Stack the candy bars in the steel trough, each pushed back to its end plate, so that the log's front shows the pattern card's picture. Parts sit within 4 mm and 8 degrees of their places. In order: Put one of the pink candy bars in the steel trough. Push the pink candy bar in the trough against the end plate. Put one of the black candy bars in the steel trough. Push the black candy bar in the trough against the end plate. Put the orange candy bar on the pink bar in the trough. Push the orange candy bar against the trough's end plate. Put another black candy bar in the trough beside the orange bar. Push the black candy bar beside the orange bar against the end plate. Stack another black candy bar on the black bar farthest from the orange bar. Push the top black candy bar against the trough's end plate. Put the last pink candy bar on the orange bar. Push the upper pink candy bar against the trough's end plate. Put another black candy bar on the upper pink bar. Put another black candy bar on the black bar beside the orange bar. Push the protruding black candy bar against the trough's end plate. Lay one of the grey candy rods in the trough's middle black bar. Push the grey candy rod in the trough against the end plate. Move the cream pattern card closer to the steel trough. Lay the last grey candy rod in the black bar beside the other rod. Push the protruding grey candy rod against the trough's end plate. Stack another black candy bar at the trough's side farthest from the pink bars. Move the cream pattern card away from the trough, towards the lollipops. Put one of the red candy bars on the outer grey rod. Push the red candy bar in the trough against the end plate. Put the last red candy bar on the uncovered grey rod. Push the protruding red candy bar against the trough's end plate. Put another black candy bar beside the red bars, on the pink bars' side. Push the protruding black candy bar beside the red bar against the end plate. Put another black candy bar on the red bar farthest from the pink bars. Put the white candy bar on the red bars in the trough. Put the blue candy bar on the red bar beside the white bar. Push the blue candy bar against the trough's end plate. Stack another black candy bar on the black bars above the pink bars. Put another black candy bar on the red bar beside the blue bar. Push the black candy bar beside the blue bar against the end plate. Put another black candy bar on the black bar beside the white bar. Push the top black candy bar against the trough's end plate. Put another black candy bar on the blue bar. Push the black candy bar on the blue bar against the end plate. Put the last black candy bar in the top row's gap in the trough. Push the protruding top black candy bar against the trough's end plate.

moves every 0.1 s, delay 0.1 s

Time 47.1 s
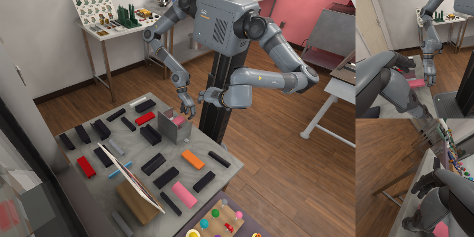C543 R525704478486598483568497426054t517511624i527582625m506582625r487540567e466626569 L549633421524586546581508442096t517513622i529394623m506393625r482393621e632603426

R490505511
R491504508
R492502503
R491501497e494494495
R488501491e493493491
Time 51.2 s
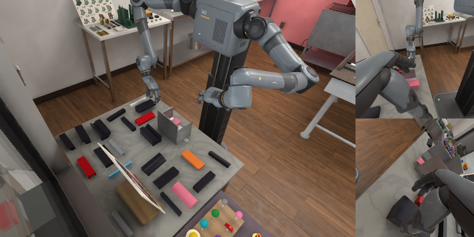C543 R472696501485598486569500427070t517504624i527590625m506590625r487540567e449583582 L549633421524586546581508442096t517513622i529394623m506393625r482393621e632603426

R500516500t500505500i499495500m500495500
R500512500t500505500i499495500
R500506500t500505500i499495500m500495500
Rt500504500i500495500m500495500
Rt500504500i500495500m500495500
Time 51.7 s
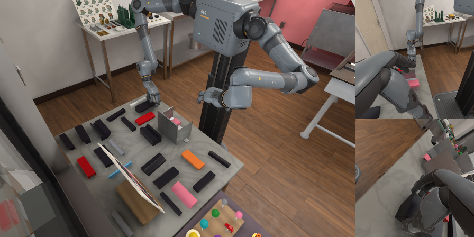C543 R472703501485598486569500428060t517508624i527584625m506585625r487540567e450589581 L549633421524586546581508442096t517513622i529394623m506393625r482393621e632603426

Rt500499500i500495500m500495500
Ri500500501m500495500
Rt500507500i500498500m500497499
Rt501520498i500493499m500493498r500500497
Rt502532495i499486498m500489497
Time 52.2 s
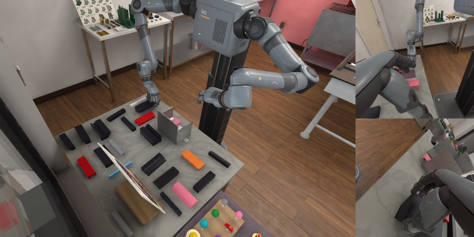C543 R472703501485598485569500428055t517508624i527581625m506579625r487540567e450589581 L549633421524586546581508442096t517513622i529394623m506393625r482393621e632603426

Rt502532494i499485498m500486496r500500497
Rt502532494i499483498m500484496r500500497
Rr500500497
Rt503532493i499483497r500500497
R500498500i499484497r500500497
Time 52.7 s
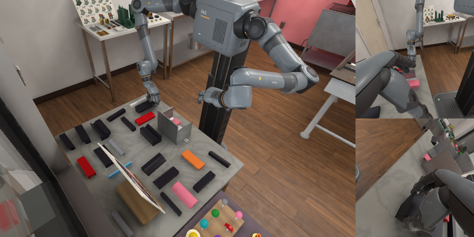C543 R472703501485598486569500428051t516512624i527579625m506579625r487540562e450589581 L549633421524586546581508442096t517513622i529394623m506393625r482393621e632603426

R500488500
R501477498r500501497
R508474489
R518473479
R526470473r500501499
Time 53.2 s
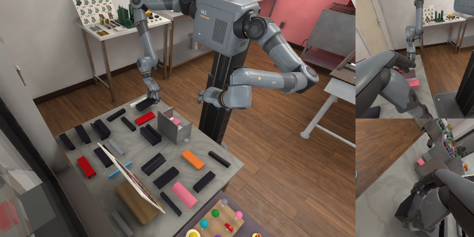C543 R474694497485598486569500428051t516512624i527580625m506580625r487541558e449584581 L549633421524586546581508442096t517513622i529394623m506393625r482393621e632603426

R531467472
R535467475
R538470477
R541473477
R543477477e499515477
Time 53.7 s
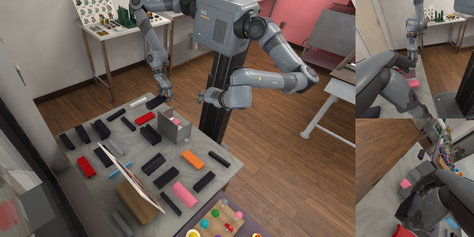C543 R493678483485598486569500428051t516512624i527580625m506580625r487542557e448587577 L549633421524586546581508442096t517513622i529394623m506393625r482393621e632603426

R545483476
R546488475
R547497475
R546507475
R541519476
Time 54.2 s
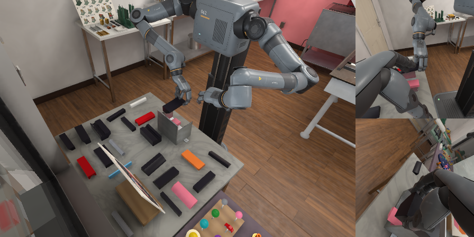C543 R518672469485598486569500428051t516512624i527580625m506580625r487542557e450599560 L549633421524586546581508442096t517513622i529394623m506393625r482393621e632603426

R533529476
R522537479t504531493r500501499e523529475
R511539483499500500500
R503536488
R498530492
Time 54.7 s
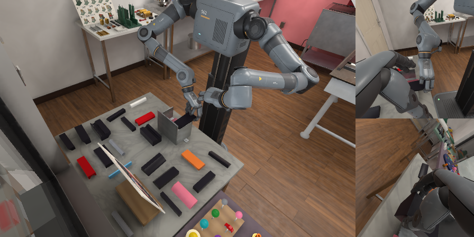C543 R531690457485598486569500427051t517512624i527580625m506580625r486543556e462617544 L549633421524586546581508442096t517513622i529394623m506393625r482393621e632603426

R497517496
hold
hold
hold
R501501501498500503500
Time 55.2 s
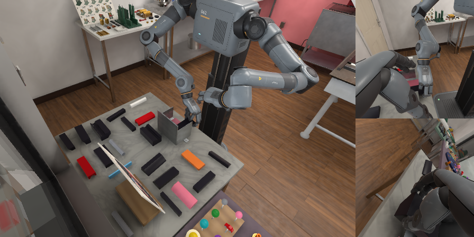C543 R530696456485598486569500427051t517512624i527580625m506580625r486543556e465621543 L549633421524586546581508442096t517513622i529394623m506393625r482393621e632603426

R502502500497499505500
R502502500496499505500
R502503499495499505500
R504504498496499504500
R504505497
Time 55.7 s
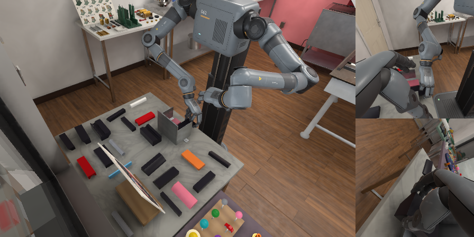C543 R531698455478595479570500428051t517512624i527580625m506580625r486543556e468624545 L549633421524586546581508442096t517513622i529394623m506393625r482393621e632603426

R502504498
R501502499
R501500500
hold
hold
R500500501t501516498i499492499m500492498
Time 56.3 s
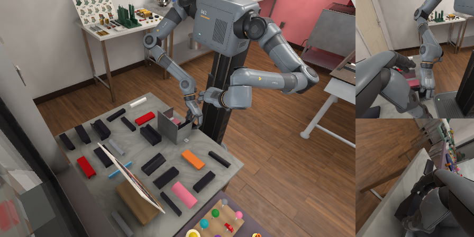C543 R532700454478595479570500429051t517512624i527580625m506580625r486543556e470626544 L549633421524586546581508442096t517513622i529394623m506393625r482393621e632603426

Rt499500500i500499500m500499500
Rt500499500i500501500m500501500
Rt500499500i500502500m500502500
Rt500499500i500502500m500503500
Rt500498500i500503500m500503500
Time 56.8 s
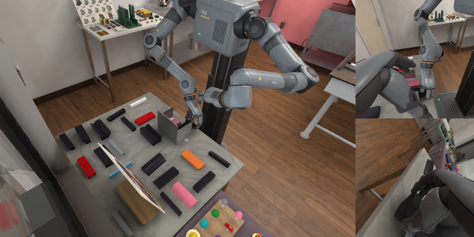C543 R532700454477595478570500429056t517509624i527582625m506582625r486543556e470626545 L549633421524586546581508442096t517513622i529394623m506393625r482393621e632603426

Rt500495500i501506500m500505500r500499504
Rt500497500i500504500r500499505
Rt500499500i500502500r500500506
Rm500501499r500499506
Rr500499505
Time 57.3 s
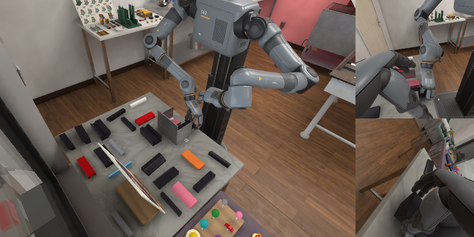C543 R532700454477595478570500429064t517506624i527587625m506587625r487542562e470626545 L549633421524586546581508442096t517513622i529394623m506393625r482393621e632603426

Rt500501500r500498504
Rr500499502
hold
R504500503
R512500510
R516500515
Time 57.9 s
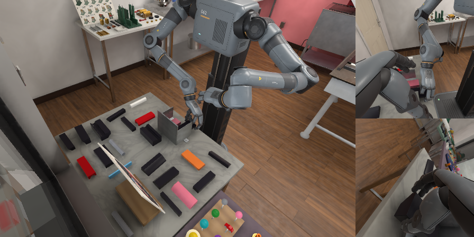C543 R533700455477595478570500429064t517507624i527587625m506587624r487540566e470626545 L549633421524586546581508442096t517513622i529394623m506393625r482393621e632603426

R515500516
R510501514
R504502511
R497505510
R491508512
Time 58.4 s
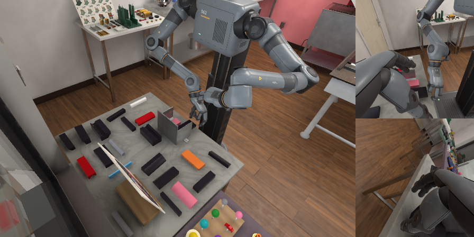C543 R539700462477595478570500429064t517507624i527587625m506587624r487540566e472630550 L549633421524586546581508442096t517513622i529394623m506393625r482393621e632603426

R487509514e492496512
R487509515e492495512
R489507511e495497511
R492504504e498498506
R492502497e497497500
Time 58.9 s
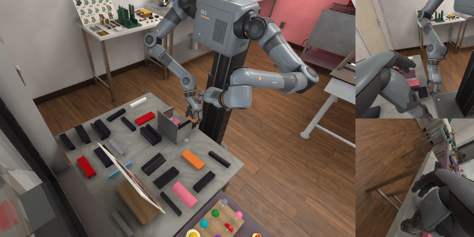C543 R533705469477595478570500429064t517507624i527587625m506587624r487540566e469628557 L549633421524586546581508442096t517513622i529394623m506393625r482393621e632603426

R489501492e496495495
R486500488e495493492
R484499485e495492490
R485500486e495493491
R488500489e496495493
